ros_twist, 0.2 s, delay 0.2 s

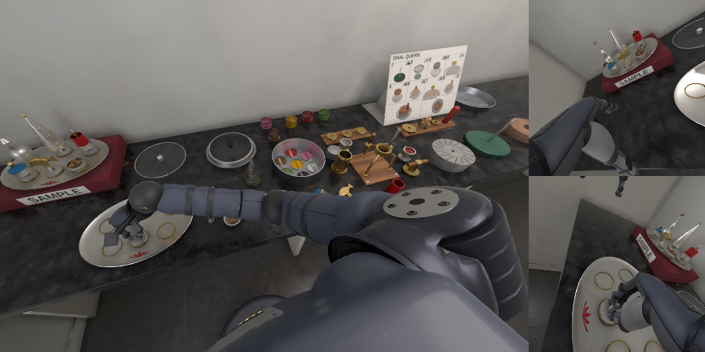R 511 154 37, -8 15 -99, 75 67 4, 6, tips 16 36 124, 24 56 125, 6 58 125, -10 43 58, -21 41 52. L 561 451 173, 0 0 -100, -100 0 0, 96, tips 15 12 123, 23 -106 124, 6 -106 125, -10 -40 66, -22 -39 60. Base. Head -34 52. Camera 112 -42 605, 51 -35 -79, -56 -83 0

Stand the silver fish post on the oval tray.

right_twist: {linear: {x: 0.002, y: 0.001, z: -0.003}, angular: {x: 0.00, y: 0.00, z: 0.00}}
right_gripper: {position: 0.000}
right_thumb: {thumb_x: 0.000, thumb_y: 0.000, thumb_z: 0.000}
right_index: {index_x: 0.000, index_y: 0.000, index_z: 0.000}
right_middle: {middle_x: 0.000, middle_y: 0.000, middle_z: 0.000}
right_ring: {ring_x: 0.000, ring_y: 0.000, ring_z: 0.000}
right_little: {little_x: 0.000, little_y: 0.000, little_z: 0.000}
left_twist: {linear: {x: 0.000, y: 0.000, z: 0.000}, angular: {x: 0.00, y: 0.00, z: 0.00}}
left_gripper: {position: 0.096}
left_thumb: {thumb_x: 0.000, thumb_y: 0.000, thumb_z: 0.000}
left_index: {index_x: 0.000, index_y: 0.000, index_z: 0.000}
left_middle: {middle_x: 0.000, middle_y: 0.000, middle_z: 0.000}
left_ring: {ring_x: 0.000, ring_y: 0.000, ring_z: 0.000}
left_little: {little_x: 0.000, little_y: 0.000, little_z: 0.000}
cmd_vel: {linear: {x: 0.000, y: 0.000}, angular: {z: 0.00}}
head: {pan: 0.00, tilt: 0.00}
